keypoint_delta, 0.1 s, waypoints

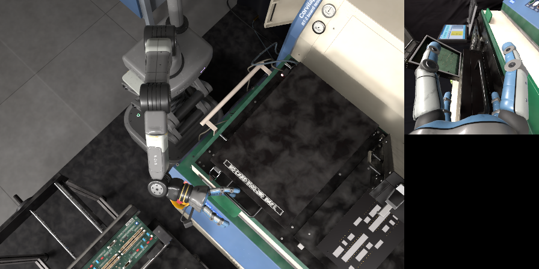R 86 1226 116, 94 4 -33, 20 71 67, 126, tips 0 -73 123, 72 0 123, 0 72 123, -72 0 123. Camera 1658, 0 96 28, 100 0 0

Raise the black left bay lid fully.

R500460490501503503499497497t500500500i500500500m500500500r500500500
